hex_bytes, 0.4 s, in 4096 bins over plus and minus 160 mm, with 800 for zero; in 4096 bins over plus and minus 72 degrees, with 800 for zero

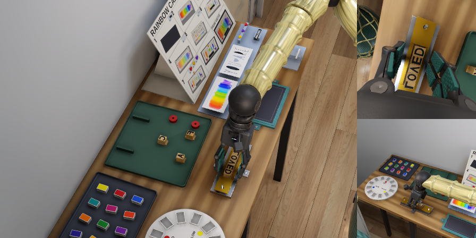R 110 1430 1002, -14 96 -25, -93 -4 37, 56. Camera 1472, -2 77 64, 100 3 0

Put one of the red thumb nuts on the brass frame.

82B8167408008008007EF
